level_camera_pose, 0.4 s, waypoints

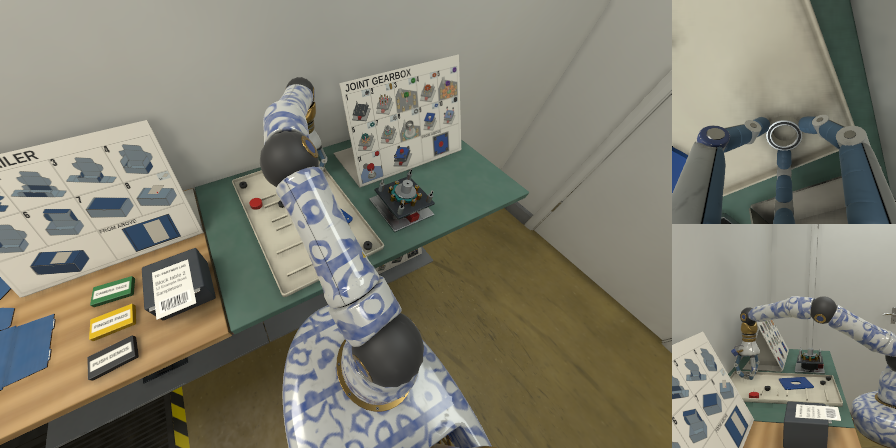R -90 592 673, 0 100 0, 51 0 86, 38, tips 0 -27 147, 24 14 147, -23 14 147. Base. Camera 612, 0 80 60, 100 0 0
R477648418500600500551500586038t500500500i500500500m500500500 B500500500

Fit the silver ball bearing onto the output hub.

R477646418500600500551500586024t500503499i496498499m504497499
